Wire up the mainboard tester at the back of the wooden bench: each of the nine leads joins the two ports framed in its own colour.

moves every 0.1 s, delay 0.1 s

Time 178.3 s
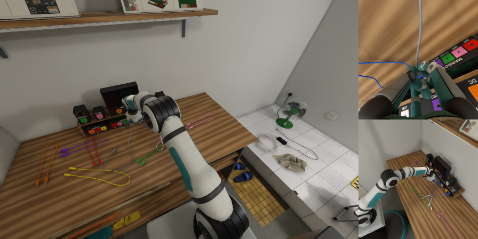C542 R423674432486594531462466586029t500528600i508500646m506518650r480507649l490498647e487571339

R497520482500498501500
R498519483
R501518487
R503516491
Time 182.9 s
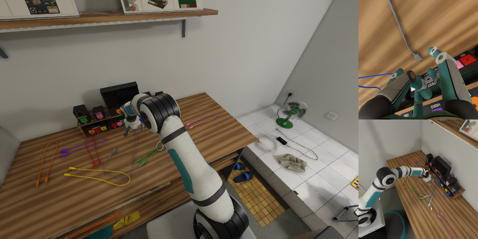C542 R421677422485594531460466585043t500528600i546485655m518525646r483524646l455485655e487567334

Ri527491493l473491493
Ri524492491l475492491
Ri519494491l479493491
Ri508498495l491497495
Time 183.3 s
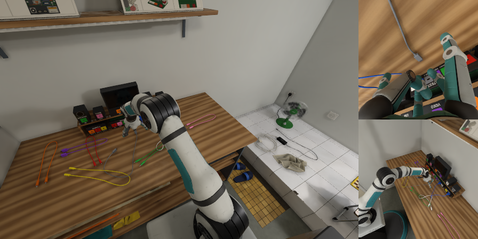C542 R421677422485594531460466585043t500528600i582473649m518525646r482524646l418473649e487567334

Ri516495490l485495490
Ri518494487l485495489
Ri519494486l482494487
Rl488496490
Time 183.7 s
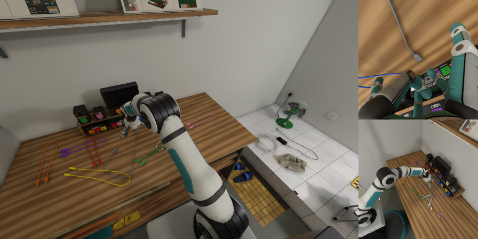C542 R421677422485594531460466585043t500528600i600468639m518525646r482524647l401468639e487567334

hold
hold
hold
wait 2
R502508498
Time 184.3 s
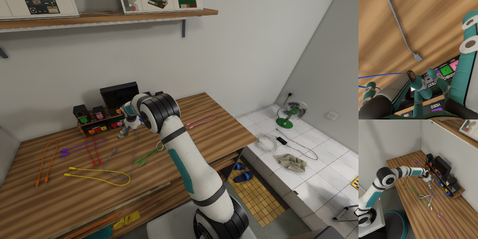C542 R421677422485594531460466585043t500528600i611464630m518525646r482524647l390464630e487567334

R503517497500500499500
R503521496500501499500
R502519496
R502517497
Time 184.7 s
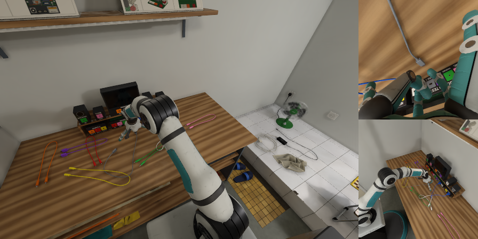C542 R422682422486594531460466585043t500528600i611464630m518525646r482524647l390464630e485569335

R502516499
R501511500
R501507500
R501504499
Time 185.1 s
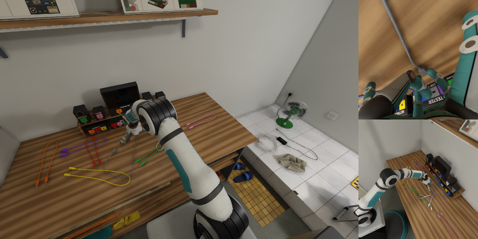C542 R422690421486594531461466585043t500528600i611464630m518525646r482524647l390464630e484572337

R502502499
Ri501499499
Ri502498498l498499499
Ri503498498l497499498
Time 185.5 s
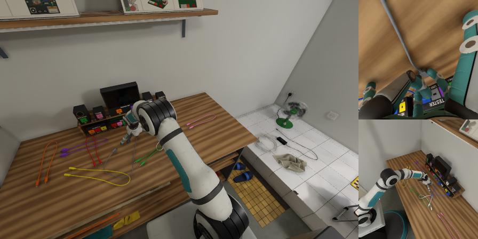C542 R422692421486594531461466585043t500528600i612464629m518525646r482524647l388464629e484573337

Ri503498497
Ri501499499m494491500r506491500l501500500
Ri498501501m493491501r507490501
Rm493491501r507490501
Ri499501501m492491500r507491500
R501501499m491492500r509491499
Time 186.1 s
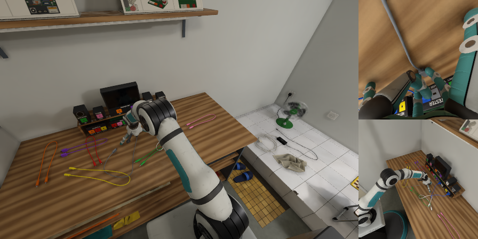C542 R422692421486594531461466585035t500528600i612463629m515519648r485519648l389464630e484573337

Rm489492499r511490497
Rm487491496r512490496
Rm488493496r513492495
Rr513494495
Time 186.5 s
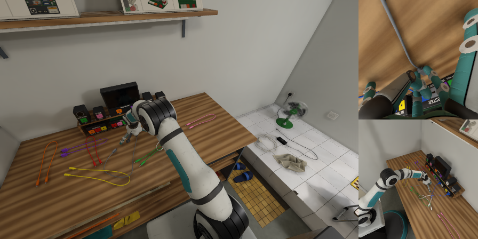C543 R417694415486594532461465585030t500528600i612463629m513515651r485514651l390464630e478576331

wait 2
R502503497
R502500497
R502497498
R502493499
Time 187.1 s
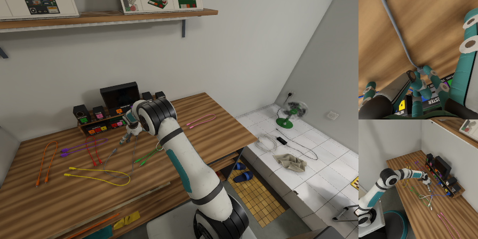C542 R422691421485594532461465585029t500528600i612463629m513514651r485513651l390464630e484572337

R502488499
R502485499
R501489499
R501495500
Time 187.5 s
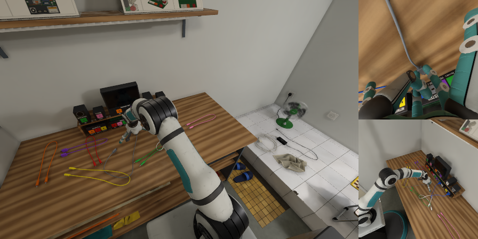C542 R422687421486594531461466585027t500528600i612463629m514511651r486512650l390464630e485570336

hold
hold
hold
Ri499500501l506502505
Ri488504510l518506513
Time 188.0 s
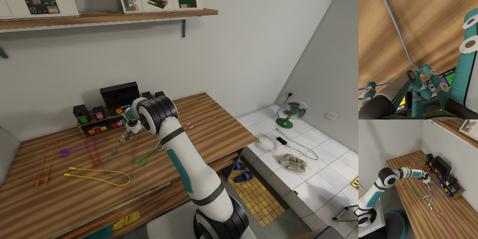C542 R422686421486594531461466585027t500528600i612463629m514511651r486512650l390464630e485570336

Ri479507515l524508515
Ri476508515l525508513
Ri475508513l526509510
Ri474509510l525508508
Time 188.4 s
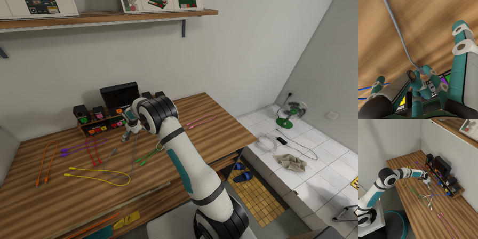C542 R422686421486594531461466585027t500528600i599468639m514511651r486512650l408470643e485570336

Ri473509507l522507506
Ri474508505l521507504
Ri477507503l521507503
Ri480506502l520507502
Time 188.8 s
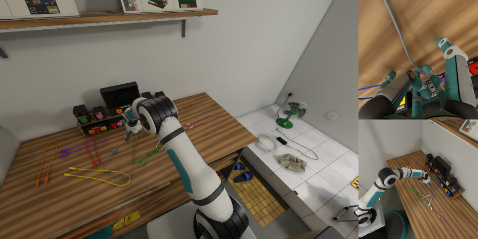C542 R422686421486594531461466585027t500528600i565479652m514511651r486512650l438480652e485570336

Ri481506501l520507500
Ri481506500l520507499
Ri498501498l502500498
Ri478508494l522507493
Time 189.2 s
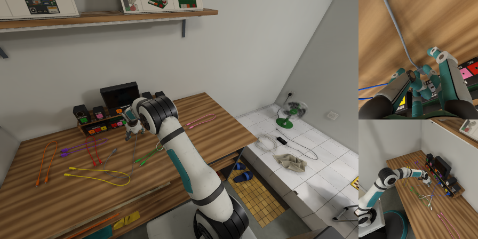C542 R422686421486594531461466585027t500528600i542486654m514511651r486512650l462488654e485570336

Ri482506498l518506497
Ri486505500l515505499
Ri486504498l514504498
Ri483505495l513504496
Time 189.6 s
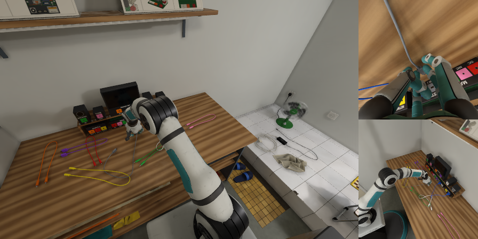C542 R422686421486594531461466585027t500528600i524492652m514511651r486512650l479493651e485570336

hold
hold
hold
hold
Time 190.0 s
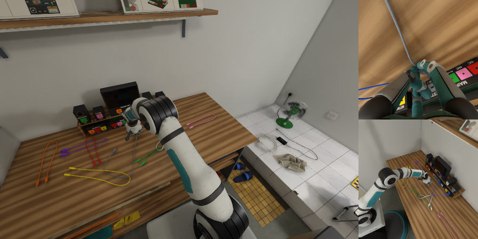C542 R422686421486594531461466585027t500528600i509497647m514512651r486512650l490497648e485570336

R502487504
R504474510
R506464519
R506460526
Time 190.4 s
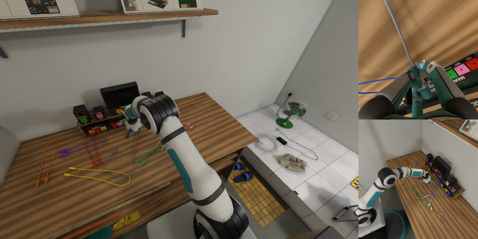C542 R423681423486594531461466585027t500528600i509497647m514512651r486512650l490497648e486568335

R506460532
R505464534
R502476528
R500489520
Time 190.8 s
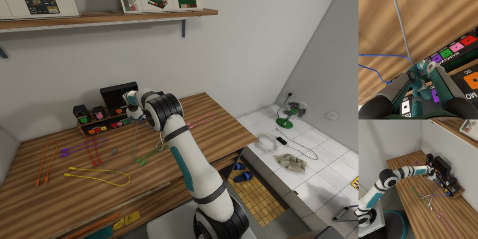C542 R425665436486594531460466585027t500528600i509497647m514512651r486512650l490497648e489570339

R500496510
hold
R501498499
hold
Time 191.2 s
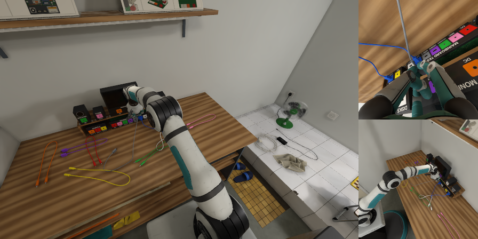C542 R424662442486594531460466585027t500528600i509497647m514512651r486512650l491497648e489573341

hold
hold
hold
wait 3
R499512499
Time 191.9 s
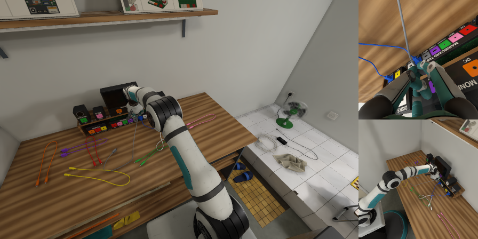C542 R424662442486594531461466585027t500528600i509497647m514512651r486512650l491497648e489573341

R497525498499500501500
R495532499
R494530501
R494528503
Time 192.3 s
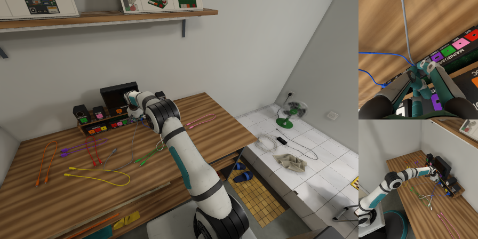C542 R422673441486594530461467586027t500528600i509497647m514512651r486512650l491497648e487578343

R495523504
R496516505
R497510506
R498505506
